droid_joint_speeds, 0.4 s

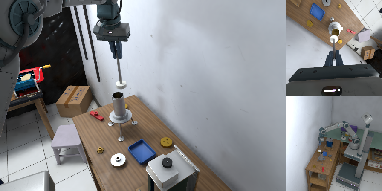R joints -36 33 17 68 -8 70 -3, 485 454 374, 10 15 -98, -82 57 0, 9. Torso joints 545. Camera 335 -227 676, 28 76 -58, 93 -36 -4

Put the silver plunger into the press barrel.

[0.05, -0.13, 0.05, 0.31, 0.02, -0.18, -0.13, 1.00, 0.000]
